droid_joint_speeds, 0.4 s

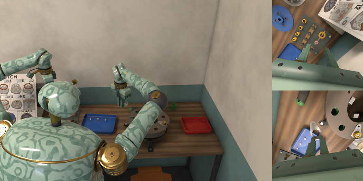R joints 129 25 -100 84 -106 111 50, 575 -116 141, -1 0 -100, -48 -88 0, 13. L joints 142 52 -102 103 -110 125 -40, 502 268 200, 1 0 -100, 73 68 0, 44. Torso joints 171. Base. Camera -512 -495 991, 81 22 -55, 27 -96 2

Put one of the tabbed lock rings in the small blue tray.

[-0.11, -0.15, 0.01, 0.23, 0.04, -0.22, -0.96, 1.00, 0.00, 0.00, 0.00, 0.00, 0.00, 0.00, 0.00, 0.60, 0.000, 0.000, 0.000, 0.000]
